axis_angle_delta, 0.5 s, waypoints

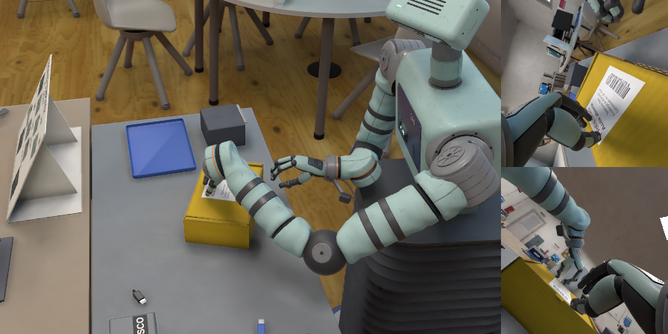R 397 -24 113, 76 -9 -64, 63 -12 76, 18, tips 13 24 104, 17 55 105, 3 55 105. L 568 -33 96, 36 -11 -93, 15 99 -6, 20, tips 16 -22 105, 18 -56 106, 4 -54 105. Base. Camera 536 1090 1025, -5 -79 -61, -100 6 0

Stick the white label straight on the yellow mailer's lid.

right position: -0.2 0.0 0.1; rotation: -0.46 -0.88 -0.09 0.1; gripper: 1.8; thumb: 0.0 0.0 0.0; index: 0.0 0.0 0.0; middle: 0.0 0.0 0.0
left position: -2.9 0.6 -1.0; rotation: 0.00 0.01 -1.00 4.0; gripper: 1.7; thumb: -0.3 -0.3 0.0; index: -0.1 0.2 -0.1; middle: 0.0 0.0 0.0
base: 0.0 0.0 0.0
